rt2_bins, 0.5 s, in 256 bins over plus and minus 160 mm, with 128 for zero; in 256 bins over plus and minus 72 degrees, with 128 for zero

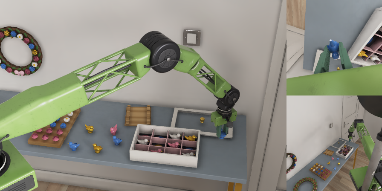R 1074 -176 95, 1 0 -100, -96 26 -1, 26. Base. Camera -139 -1113 1339, 52 65 -56, 78 -63 -2

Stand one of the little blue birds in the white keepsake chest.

0 95 151 128 128 129 53 207 128 128 128
